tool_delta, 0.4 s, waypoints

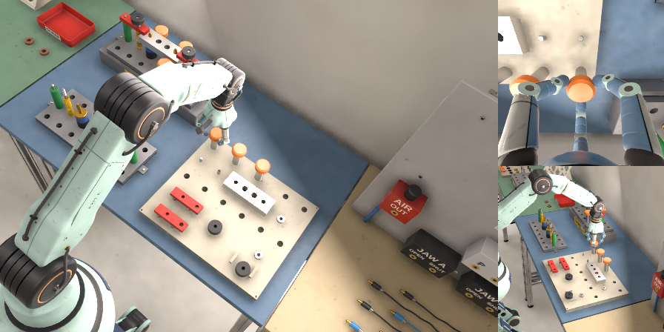R 74 1075 724, 0 100 0, -42 0 91, 42, tips 0 -29 147, 25 15 147, -24 14 147. Base. Camera 1149, 14 86 50, 99 -16 0

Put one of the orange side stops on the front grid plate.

R500500492500500500482t500519493i478487489m519488491 B500500500
